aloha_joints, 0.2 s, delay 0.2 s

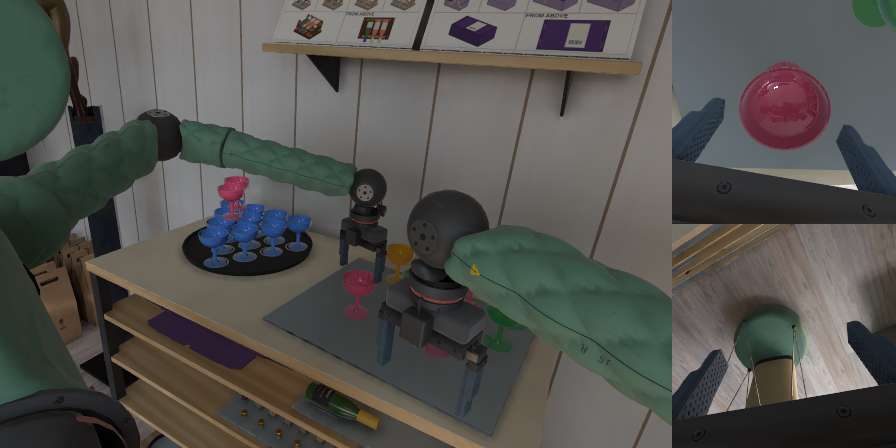R joints 96 59 -79 141 -76 98 -97, 482 -206 235, 0 0 -100, 0 -100 0, 110. L joints 103 40 -106 100 98 -80 55, 801 165 134, 0 0 -100, -4 -100 0, 104. Torso joints 645. Base. Camera 81 -407 611, 68 63 -37, 69 -72 6
[1.803, 0.702, -1.857, 1.749, 1.716, -1.402, 0.968, 0.94, 1.668, 1.037, -1.376, 2.462, -1.328, 1.706, -1.696, 1.00, 0.645, 0.000, 0.000, 0.000]

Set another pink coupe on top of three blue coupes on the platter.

[1.778, 0.696, -1.883, 1.747, 1.691, -1.366, 0.967, 0.87, 1.669, 1.037, -1.375, 2.462, -1.327, 1.707, -1.696, 1.00, 0.644, 0.000, 0.000, 0.000]
